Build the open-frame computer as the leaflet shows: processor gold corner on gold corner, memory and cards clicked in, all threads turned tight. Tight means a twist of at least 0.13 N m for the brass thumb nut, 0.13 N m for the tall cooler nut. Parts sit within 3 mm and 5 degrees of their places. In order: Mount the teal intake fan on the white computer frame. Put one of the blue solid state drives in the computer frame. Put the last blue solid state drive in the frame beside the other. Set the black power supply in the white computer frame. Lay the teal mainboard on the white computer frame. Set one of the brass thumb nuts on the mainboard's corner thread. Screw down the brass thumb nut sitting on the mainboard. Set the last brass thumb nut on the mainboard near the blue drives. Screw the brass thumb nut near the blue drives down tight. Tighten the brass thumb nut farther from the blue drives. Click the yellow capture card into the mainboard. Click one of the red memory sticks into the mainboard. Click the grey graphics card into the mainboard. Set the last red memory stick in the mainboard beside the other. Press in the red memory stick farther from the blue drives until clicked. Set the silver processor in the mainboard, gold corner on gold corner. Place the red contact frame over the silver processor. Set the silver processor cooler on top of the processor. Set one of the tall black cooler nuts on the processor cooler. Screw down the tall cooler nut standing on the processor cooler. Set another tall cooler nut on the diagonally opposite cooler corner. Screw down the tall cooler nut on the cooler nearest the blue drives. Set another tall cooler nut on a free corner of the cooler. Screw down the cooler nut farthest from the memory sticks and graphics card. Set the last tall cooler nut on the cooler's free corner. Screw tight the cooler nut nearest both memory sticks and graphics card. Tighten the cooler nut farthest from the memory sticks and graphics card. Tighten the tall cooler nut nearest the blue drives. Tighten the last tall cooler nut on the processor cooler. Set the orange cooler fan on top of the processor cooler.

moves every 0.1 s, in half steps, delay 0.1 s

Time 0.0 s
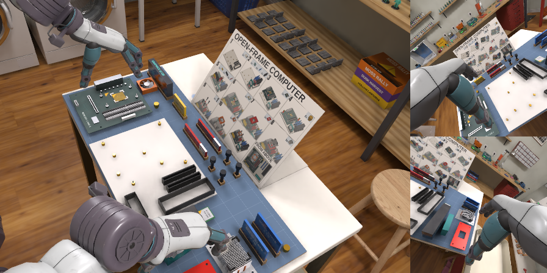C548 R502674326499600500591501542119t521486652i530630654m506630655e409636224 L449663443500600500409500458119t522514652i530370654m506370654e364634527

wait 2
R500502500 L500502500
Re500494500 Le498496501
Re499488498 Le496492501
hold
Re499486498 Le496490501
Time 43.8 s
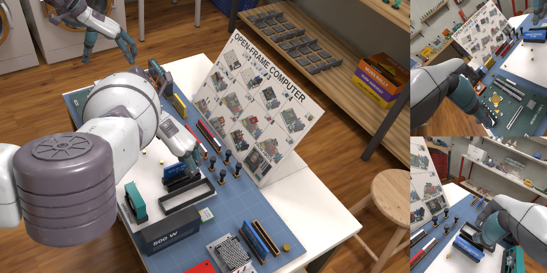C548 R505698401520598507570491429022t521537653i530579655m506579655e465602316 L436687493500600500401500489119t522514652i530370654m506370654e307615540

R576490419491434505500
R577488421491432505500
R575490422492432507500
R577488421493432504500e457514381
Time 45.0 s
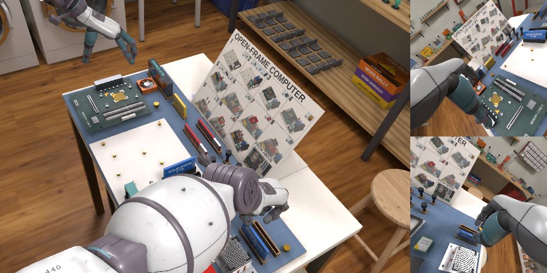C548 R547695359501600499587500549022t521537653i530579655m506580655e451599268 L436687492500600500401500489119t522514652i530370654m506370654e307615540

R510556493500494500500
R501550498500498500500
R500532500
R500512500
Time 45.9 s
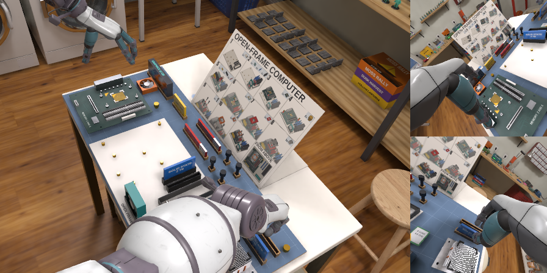C548 R548705358501600499585500552022t521537653i530579655m506580655e452604269 L436687492500600500401500489119t522514652i530370654m506370654e307615540

R500524500
R500530500
R502526499
R500516500
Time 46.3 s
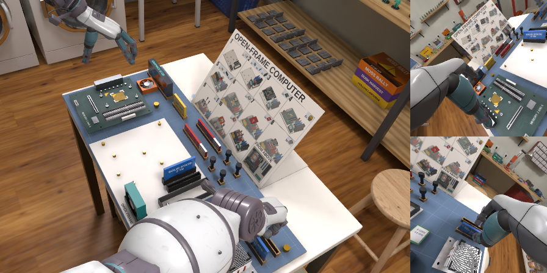C548 R548709358500600499585500552022t521537653i530579655m506580655e453606270 L436687492500600500401500489119t522514652i530370654m506370654e307615540

R500506500
hold
hold
Rt500502500i500498500m500498500
Rt500505500i500495500m500495500
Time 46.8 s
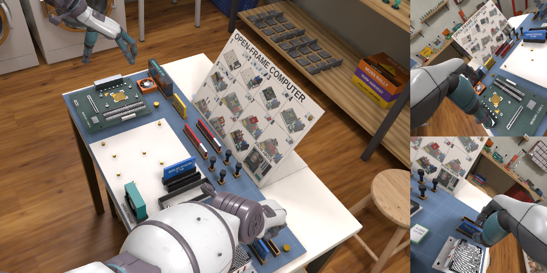C548 R548711358501600499585500552022t521537653i530579655m506580655e453607271 L436687492500600500401500489119t522514652i530370654m506370654e307615540

Ri500495500m500495500
Rt500504500i500494500m500495500
Rt500504500i500494500m500495500
Rt500504500i500494500m500495500
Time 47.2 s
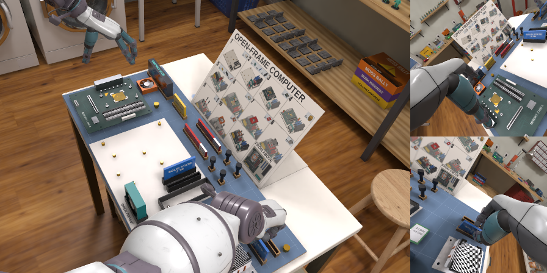C548 R548711358501600499585500552011t521542653i530573655m506574655e453607271 L436687492500600500401500489119t522514652i530370654m506370654e307615540

Rt500504500i500494500m500494500
Rt500499500i500498500m500494500
Rt500501499i500497499m500497499
Rt501510497i499493497m500498498
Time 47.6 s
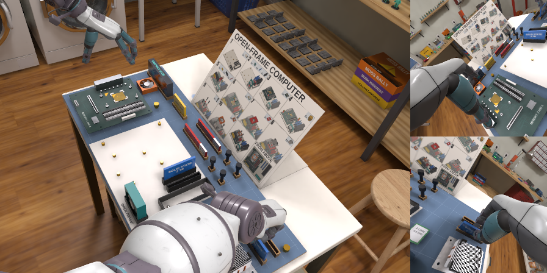C548 R548711358501600499585500552005t521543654i530568655m506568655e453607271 L436687492500600500401500489119t522514652i530370654m506370654e307615540

Rt502520494i499488495m500497497
Rt503525491i499485494m500494497
Ri500484494m500493497
hold
